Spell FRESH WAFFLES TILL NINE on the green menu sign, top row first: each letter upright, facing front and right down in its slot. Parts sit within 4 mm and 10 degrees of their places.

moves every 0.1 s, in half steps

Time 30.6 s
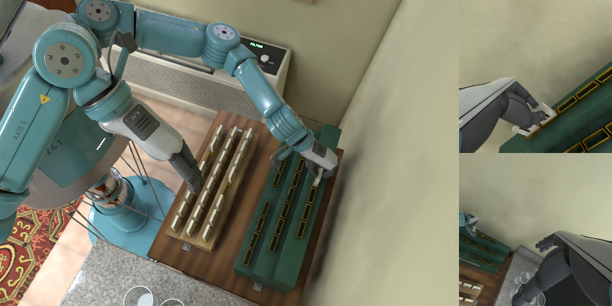C563 R472629311500600500580500440096t515488623i521606624m504606625e405620287 L558725346512599496406512531000t516461624i516443625m507455562e490676418

hold
Lt501492497i501508497
L500502500t500496499i500504499
L500500500t500501500i500499500
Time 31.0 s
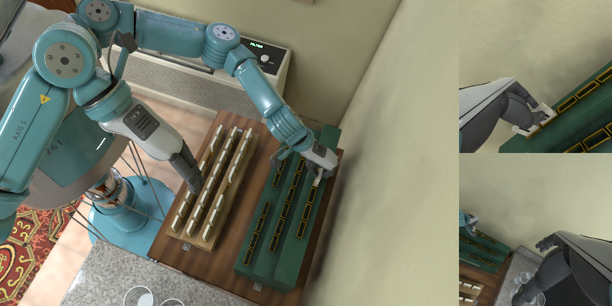C563 R472629311500600500580500440096t515488623i521606624m504606625e405620287 L558725346512599496406512531000t516462624i516443625m507455562e490676418

hold
L500496500t500501500i500498500
L500494500t500502500i500498500
L500486500t500504500i499496500
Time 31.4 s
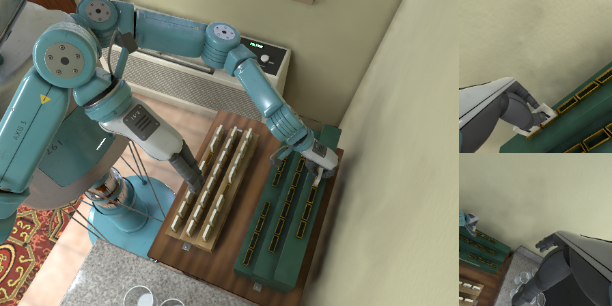C563 R472629311500600500580500440096t515488623i521606624m504606625e405620287 L558725346512599496406512531001t516464624i516440625m507455562e490675418

L500478500t500505500m500500501
L496460503t500504500m500501505
L489446510t500503500i500499500m500503506
L470446533i500499500m500501507e503474550
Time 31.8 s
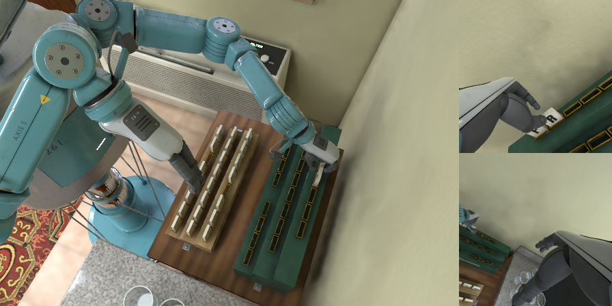C563 R472629311500600500580500440096t515488623i521606624m504606625e405620287 L557717347512599496406512531007t516469624i515437625m507457567e490673420

L447460554m500500504e496476579
L430482571
L421504578m500500502
L417524581
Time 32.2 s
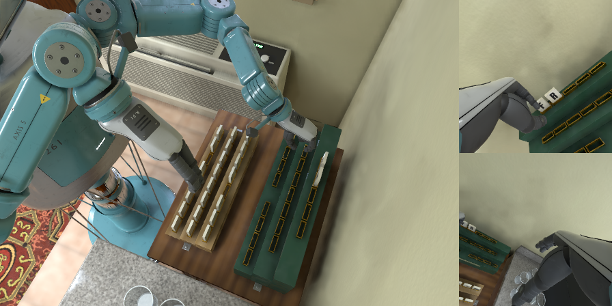C563 R472629311500600500580500440096t515488623i521606624m504606625e405620287 L542713363512599496406513531008t516469624i515436625m507457571e488669439

L419534581m500500502
L421542580m499500502
L423550578
L424556574m500499502
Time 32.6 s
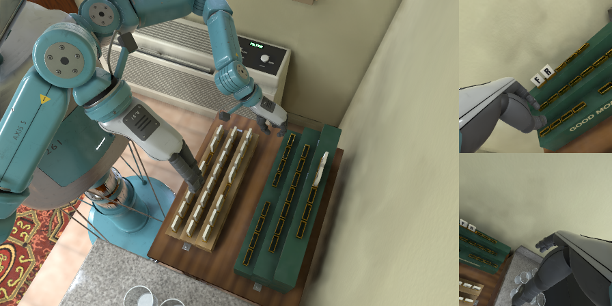C563 R472629311500600500580500440096t515488623i521606624m504606625e405620287 L525722379512599496406513531008t516469624i515436625m506457573e479667458

L428560571
L429564569
L433568568
L437574564
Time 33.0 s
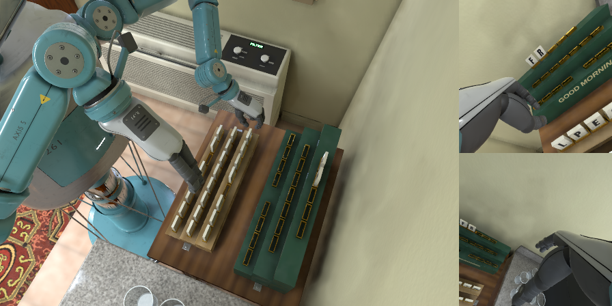C563 R472629311500600500580500440096t515488623i521606624m504606625e405620287 L511735393512599496406513531008t516469624i515436625m507456574e471661469

L440582559
L447590552
L454594545
L466592533
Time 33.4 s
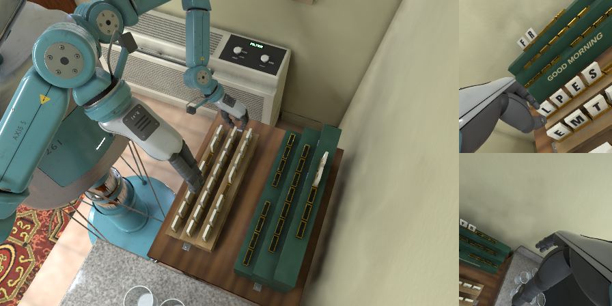C563 R472629311500600500580500440096t515488623i521606624m504606625e405620287 L500754404512599496406512531008t516469624i515436625m507456574e468663471

L479584521
L491568509e507540481
L498550502
L502528498
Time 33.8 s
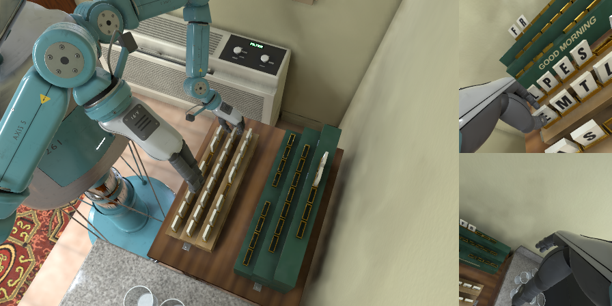C563 R472629311500600500580500440096t515488623i521606624m504606625e405620287 L498767406512599496406512531008t516469624i515436625m507456574e469671468

hold
L500500500
hold
hold
Lt499496500i500504500
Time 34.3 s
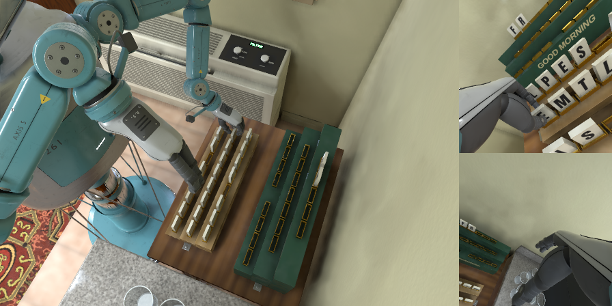C563 R472629311500600500580500440096t515488623i521606624m504606625e405620287 L498768406512599496406512531008t516469624i515436625m507456574e469672467

hold
Lt500496500i501504500
Lt500496500i500505500
Li500504500
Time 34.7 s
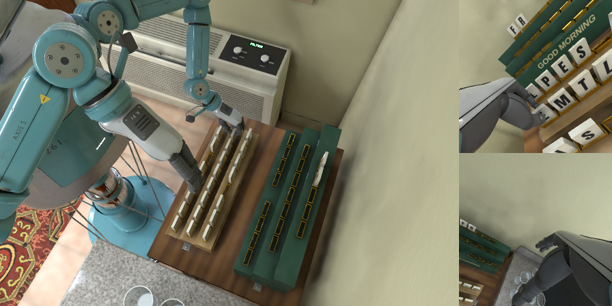C563 R472629311500600500580500440096t515488623i521606624m504606625e405620287 L498768406512599496406512531000t515464624i516442626m507456574e469672467

Lt500497500i500505500
Lt500501500i500502500
Lt501496499i501504499m500500499
Lt501492497i501508497m500500497
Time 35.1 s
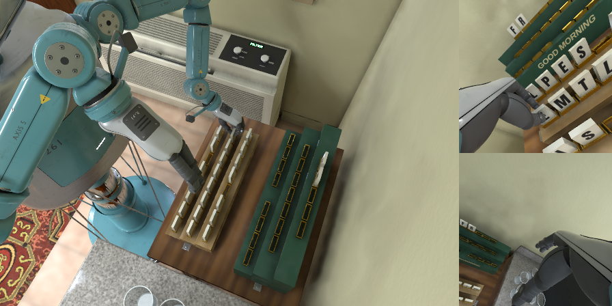C563 R472629311500600500580500440096t515488623i521606624m504606625e405620287 L498768406512599496406512531000t515464624i516444626m507456574e469672467

Lt501489496i502509496
L500492500t501490497m500500497
L500474500t501490497i502509497m500500497
L504450497m500500497
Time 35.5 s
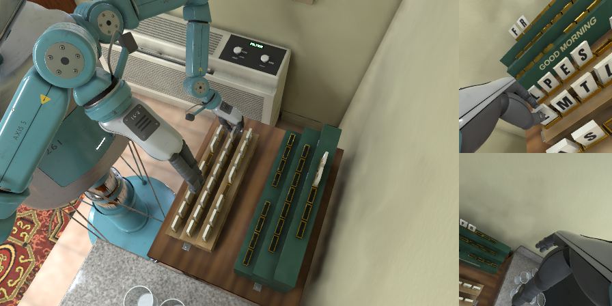C563 R472629311500600500580500440096t515488623i521606624m504606625e405620287 L498764406512599496406512531000t515462624i517444625m507456570e469670468

L507428491i501510497m500500497
L512412482
L522402470m500500497
L530398459
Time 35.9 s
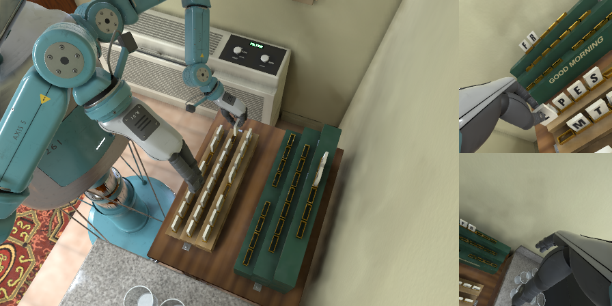C563 R472629311500600500580500440096t515488623i521606624m504606625e405620287 L502745401512599496406512531000t515463624i516445625m507456566e468661472

L537402450m500500497
L542408443
L548414438
L551418434m500499498
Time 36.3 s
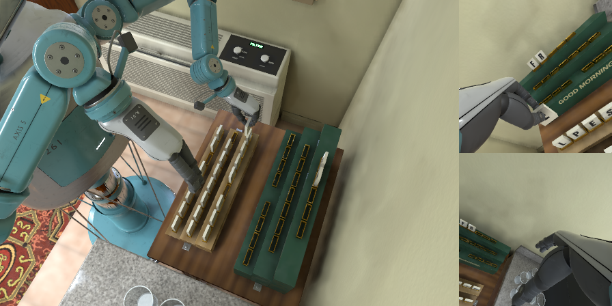C563 R472629311500600500580500440096t515488623i521606624m504606625e405620287 L511726389511599496406512531000t515463624i516445625m507456564e471660469

L554424429
L556430425e546526439
L559436421e548524430
L563440418e549518420
